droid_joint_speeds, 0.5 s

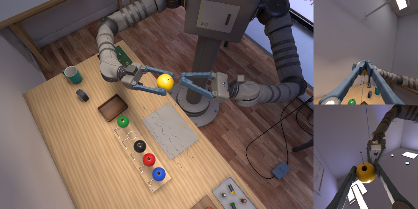R joints 71 52 -60 90 -21 54 82, 600 -116 485, 14 96 24, -99 14 0, 55. L joints 64 30 -50 100 -49 24 -66, 582 -61 511, 21 -93 31, -98 -22 0, 0. Camera 958 -18 1086, -41 -16 -90, -29 95 -4

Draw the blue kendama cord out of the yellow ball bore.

[0.00, 0.00, 0.00, 0.00, 0.00, 0.00, 0.00, 0.68, 0.02, -0.03, -0.02, -0.02, -0.01, -0.01, 0.01, 1.00]
